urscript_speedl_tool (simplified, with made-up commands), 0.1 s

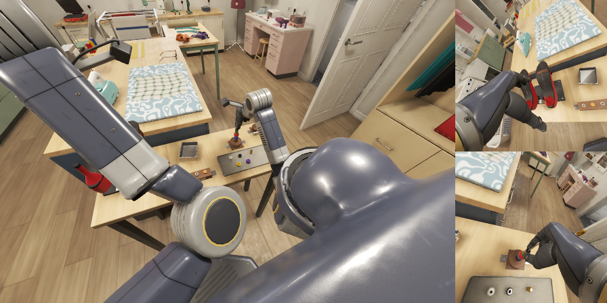R 44 478 555, -18 98 0, -2 0 100, 2, tips 15 34 124, 16 57 125, 6 45 64, -10 42 57, -22 41 52. L -284 254 287, 0 100 0, 63 0 -77, 96, tips 15 12 123, 21 -106 124, 4 -106 125, -13 -107 122, -28 -104 102. Camera 598, 0 76 65, 100 0 0

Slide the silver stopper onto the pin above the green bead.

right: speedl(in_tool([0.000, 0.000, 0.000, 0.00, 0.00, 0.00]), a=5)
right: rq_move(255)
right: set_thumb([0.001, -0.023, 0.009])
right: set_index([0.000, 0.019, 0.012])
right: set_middle([0.000, 0.000, 0.000])
right: set_ring([0.000, 0.000, 0.000])
right: set_little([0.000, 0.000, 0.000])
left: speedl(in_tool([0.000, 0.000, 0.000, 0.00, 0.00, 0.00]), a=5)
left: rq_move(0)
left: set_thumb([0.000, 0.000, 0.000])
left: set_index([0.000, 0.000, 0.000])
left: set_middle([0.000, 0.000, 0.000])
left: set_ring([0.000, 0.000, 0.000])
left: set_little([0.000, 0.000, 0.000])
